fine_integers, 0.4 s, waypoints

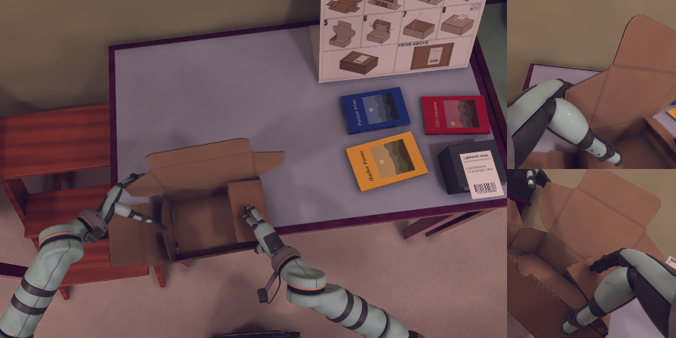R 484 -45 92, 33 40 -85, 86 24 45, 81, tips 13 -11 103, 18 81 106, 4 90 105. L 559 173 165, 4 -87 -50, -100 -7 4, 81, tips 13 11 103, 18 -92 103, 3 -89 105. Base. Camera 310 -72 1084, 31 1 -95, -6 -100 -3
48396,-4519,9150,17148,24488,8363,8060,1272,-1088,10311,1785,8096,10605,366,8965,10520,55900,17282,16454,16569,-15037,9156,8060,1285,1055,10313,1795,-9163,10313,320,-8946,10514,0,0,0

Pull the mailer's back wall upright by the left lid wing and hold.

48438,-4509,9081,17174,24495,8350,8060,1255,-963,10357,1761,7960,10633,412,8942,10536,55781,17356,16389,16542,-15104,9150,8060,1299,1057,10301,1794,-9020,10410,326,-8940,10518,-8,-9,0
